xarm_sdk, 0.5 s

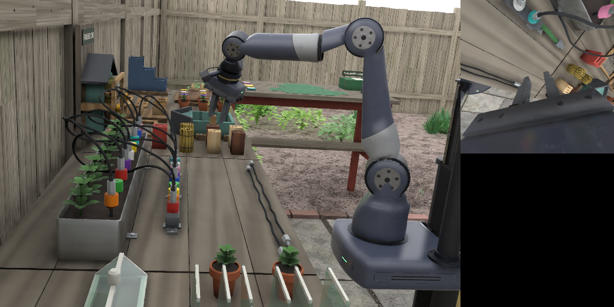R 508 -227 184, 16 -31 -94, 77 -56 32, 29. Base. Camera 626 1259 472, -11 -96 -26, -99 9 7
arm.set_servo_cartesian([507.6, -227.0, 183.8, 161.3, 8.5, 51.1])
arm.set_gripper_position(226)
base.move(0.0, 0.0, 0.0)

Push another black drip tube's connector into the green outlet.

arm.set_servo_cartesian([433.4, -211.1, 121.6, 169.7, 34.0, 72.8])
base.move(0.0, -0.2, 0.0)
